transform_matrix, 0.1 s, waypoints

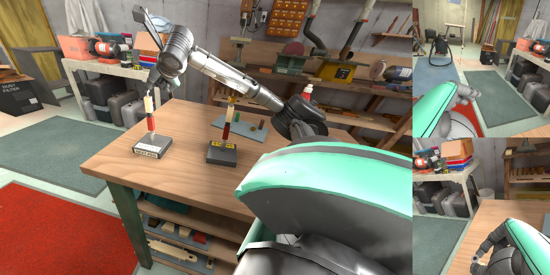R 549 -356 1159, 64 28 -72, 39 -92 -1, 2, tips 16 34 125, 16 59 126, 7 44 69, -10 41 61, -21 40 55. L 448 54 1235, 38 -65 -66, -91 -38 -15, 96, tips 15 12 123, 21 -106 124, 4 -106 125, -13 -107 122, -28 -104 102. Base. Head -52 30. Camera 109 -71 1321, 47 -68 -56, -78 -62 9
right matrix: 0.664 0.390 0.638 0.549 0.271 -0.921 0.281 -0.356 0.697 -0.014 -0.717 1.159; gripper: 0.002; thumb: 0.016 0.034 0.125; index: 0.016 0.059 0.126; middle: 0.007 0.044 0.069; ring: -0.010 0.041 0.061; little: -0.021 0.040 0.055
left matrix: 0.152 -0.913 0.378 0.448 -0.658 -0.379 -0.650 0.054 0.737 -0.151 -0.659 1.235; gripper: 0.096; thumb: 0.015 0.012 0.123; index: 0.021 -0.106 0.124; middle: 0.004 -0.106 0.125; ring: -0.013 -0.107 0.122; little: -0.028 -0.104 0.102
base: 0.000 0.000 0.000
head: -0.908 0.522

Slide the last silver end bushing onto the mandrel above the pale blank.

right matrix: 0.663 0.383 0.643 0.550 0.264 -0.923 0.279 -0.356 0.701 -0.015 -0.713 1.154; gripper: 0.000; thumb: 0.016 0.039 0.123; index: 0.017 0.054 0.124; ring: -0.010 0.040 0.061; little: -0.021 0.040 0.056
left matrix: 0.151 -0.913 0.379 0.448 -0.658 -0.379 -0.650 0.054 0.737 -0.151 -0.658 1.235
head: -0.907 0.522
